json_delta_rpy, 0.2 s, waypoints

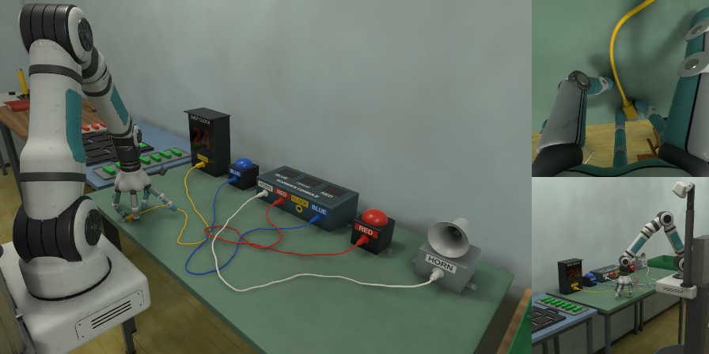R 347 331 14, 0 0 -100, -89 -45 0, 50, tips 0 -32 146, 113 -36 129, 19 27 146, -20 26 146, -113 -37 129. Base. Camera -67 -647 582, 65 64 -41, 70 -71 2

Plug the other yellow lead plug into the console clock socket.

{"arm": {"position": {"x": -0.5, "y": -0.2, "z": -1.6}, "rotation": {"roll": 0.0, "pitch": 0.1, "yaw": 0.0}, "grip": 0.27, "thumb": {"thumb_x": 0.0, "thumb_y": 6.0, "thumb_z": -2.0}, "index": {"index_x": -3.0, "index_y": 0.5, "index_z": 2.5}, "middle": {"middle_x": -3.0, "middle_y": -4.5, "middle_z": -1.5}, "ring": {"ring_x": 3.5, "ring_y": -4.0, "ring_z": -1.5}, "little": {"little_x": 3.0, "little_y": 1.0, "little_z": 2.5}}}
